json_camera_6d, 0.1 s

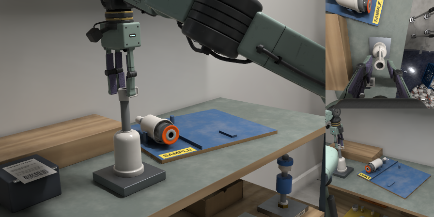R -92 -51 904, 4 96 26, 71 16 -69, 39. Camera 421, -4 -97 -26
{"arm": {"position": [-0.092, -0.051, 0.904], "rotation": [0.707, -0.211, 0.675, 0.707, 0.163, -0.689], "gripper": 0.039}}

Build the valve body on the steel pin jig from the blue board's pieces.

{"arm": {"position": [-0.092, -0.051, 0.904], "rotation": [0.707, -0.212, 0.675, 0.706, 0.164, -0.689], "gripper": 0.046}}
